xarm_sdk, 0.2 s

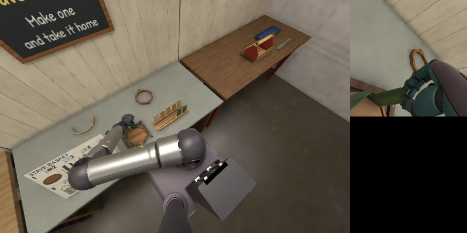R 534 118 128, -1 -29 -96, 95 -29 8, 5, tips 15 37 124, 21 57 125, 5 57 124, -10 40 66, -22 39 59. Base. Camera -6 117 1033, 37 -29 -88, -61 -79 0
arm.set_servo_cartesian([534.1, 118.3, 127.9, 175.3, 16.2, 71.8])
arm.set_gripper_position(43)
arm.move_thumb(14.6, 37.4, 123.8)
arm.move_index(21.3, 57.2, 125.2)
arm.move_middle(4.9, 57.4, 124.4)
arm.move_ring(-9.9, 39.7, 65.8)
arm.move_little(-21.6, 38.9, 59.1)
base.move(0.0, 0.0, 0.0)

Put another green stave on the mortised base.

arm.set_servo_cartesian([528.3, 101.4, 166.7, 175.6, 17.0, 73.2])
arm.set_gripper_position(225)
arm.move_thumb(14.4, 25.8, 124.1)
arm.move_index(22.4, 67.4, 125.2)
arm.move_middle(5.7, 67.6, 124.7)
arm.move_ring(-9.9, 39.7, 65.9)
arm.move_little(-21.0, 38.9, 59.9)
